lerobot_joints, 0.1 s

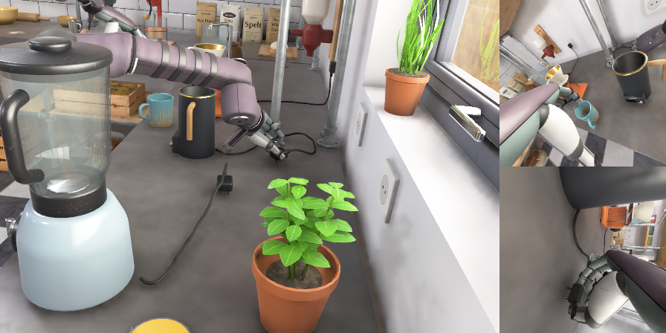R joints 26 45 11 54 23 41 -132, 807 -470 933, 68 -28 -68, 31 95 -7, 31, tips 15 15 139, 22 60 141, 4 62 142, -12 54 136, -27 56 120. L joints -86 42 -54 89 -7 47 42, 554 -111 1113, 0 0 -100, -100 0 0, 114, tips 15 24 137, 21 -109 141, 4 -109 141, -13 -110 136, -28 -111 118. Torso joints 464. Camera 66 -1204 1390, 60 67 -44, 77 -64 7
{"right_j1.pos": 26.1, "right_j2.pos": 45.5, "right_j3.pos": 11.3, "right_j4.pos": 53.6, "right_j5.pos": 22.8, "right_j6.pos": 40.9, "right_j7.pos": -132.2, "right_grip.pos": 27, "right_thumb_x.pos": 15.3, "right_thumb_y.pos": 15.2, "right_thumb_z.pos": 139.3, "right_index_x.pos": 21.5, "right_index_y.pos": 60.1, "right_index_z.pos": 140.7, "right_middle_x.pos": 4.5, "right_middle_y.pos": 61.9, "right_middle_z.pos": 141.5, "right_ring_x.pos": -12.3, "right_ring_y.pos": 53.7, "right_ring_z.pos": 136.2, "right_little_x.pos": -27.3, "right_little_y.pos": 56.2, "right_little_z.pos": 120.3, "left_j1.pos": -85.8, "left_j2.pos": 41.9, "left_j3.pos": -54.1, "left_j4.pos": 89.1, "left_j5.pos": -7.4, "left_j6.pos": 46.6, "left_j7.pos": 42.4, "left_grip.pos": 100, "left_thumb_x.pos": 15.0, "left_thumb_y.pos": 24.4, "left_thumb_z.pos": 137.4, "left_index_x.pos": 21.0, "left_index_y.pos": -109.2, "left_index_z.pos": 140.6, "left_middle_x.pos": 4.0, "left_middle_y.pos": -109.3, "left_middle_z.pos": 140.5, "left_ring_x.pos": -12.5, "left_ring_y.pos": -110.0, "left_ring_z.pos": 135.9, "left_little_x.pos": -28.1, "left_little_y.pos": -111.1, "left_little_z.pos": 118.1, "t1.pos": 464.1}

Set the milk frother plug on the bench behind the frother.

{"right_j1.pos": 25.2, "right_j2.pos": 45.3, "right_j3.pos": 10.7, "right_j4.pos": 52.4, "right_j5.pos": 22.1, "right_j6.pos": 41.6, "right_j7.pos": -130.4, "right_grip.pos": 14, "right_thumb_x.pos": 17.3, "right_thumb_y.pos": 46.0, "right_thumb_z.pos": 132.1, "right_index_x.pos": 20.1, "right_index_y.pos": 41.0, "right_index_z.pos": 133.2, "right_middle_x.pos": 4.7, "right_middle_y.pos": 48.9, "right_middle_z.pos": 136.5, "right_ring_x.pos": -12.3, "right_ring_y.pos": 53.6, "right_ring_z.pos": 136.2, "right_little_x.pos": -27.3, "right_little_y.pos": 56.1, "right_little_z.pos": 120.3, "left_j1.pos": -85.8, "left_j2.pos": 41.9, "left_j3.pos": -54.1, "left_j4.pos": 89.2, "left_j5.pos": -7.4, "left_j6.pos": 46.6, "left_j7.pos": 42.3, "left_grip.pos": 100, "left_thumb_x.pos": 15.0, "left_thumb_y.pos": 24.4, "left_thumb_z.pos": 137.4, "left_index_x.pos": 21.0, "left_index_y.pos": -109.2, "left_index_z.pos": 140.6, "left_middle_x.pos": 4.0, "left_middle_y.pos": -109.3, "left_middle_z.pos": 140.5, "left_ring_x.pos": -12.5, "left_ring_y.pos": -110.0, "left_ring_z.pos": 135.9, "left_little_x.pos": -28.1, "left_little_y.pos": -111.1, "left_little_z.pos": 118.1, "t1.pos": 464.0}
